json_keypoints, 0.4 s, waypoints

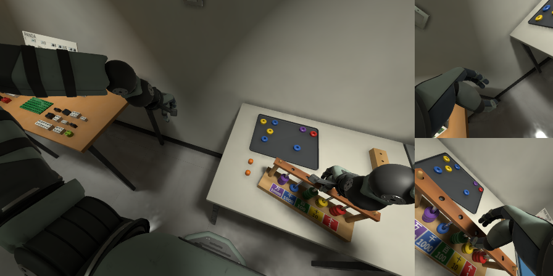R 443 -260 159, 0 2 -100, 96 -28 0, 34, tips 13 16 104, 20 62 106, 6 63 105, -9 34 55. L 476 305 240, 1 0 -100, -99 -13 -1, 38, tips 13 -14 104, 20 -64 106, 5 -65 105, -8 -34 55. Base. Head 21 54. Camera 123 26 693, 54 20 -81, 35 -94 0
{"right": {"points": [442.0, -262.4, 278.8, 416.6, -252.9, 158.8, 468.5, -268.1, 158.8], "thumb": [12.5, 15.7, 104.4], "index": [19.7, 61.6, 105.8], "middle": [5.5, 63.1, 105.3], "ring": [-8.5, 34.0, 54.9]}, "left": {"points": [475.0, 304.7, 359.6, 447.0, 301.2, 239.4, 504.4, 308.9, 239.8], "thumb": [12.8, -14.1, 104.1], "index": [20.2, -64.5, 105.6], "middle": [4.9, -64.8, 105.1], "ring": [-8.3, -34.0, 55.5]}, "base": [0.0, 0.0, 0.000], "head": [0.359, 0.949]}

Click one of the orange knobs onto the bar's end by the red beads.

{"right": {"points": [450.0, -187.7, 313.8, 425.5, -181.3, 193.9, 475.2, -189.7, 193.9], "thumb": [12.9, 17.7, 104.1], "index": [19.5, 61.3, 105.3], "middle": [5.5, 61.0, 104.9], "ring": [-8.6, 34.0, 55.5]}, "left": {"points": [474.4, 305.0, 359.6, 446.5, 301.5, 239.4, 503.9, 309.2, 239.8], "thumb": [12.7, -14.4, 104.1], "middle": [4.9, -64.8, 105.0], "ring": [-8.3, -33.4, 54.9]}, "base": [0.0, 0.0, -0.001], "head": [0.357, 0.948]}
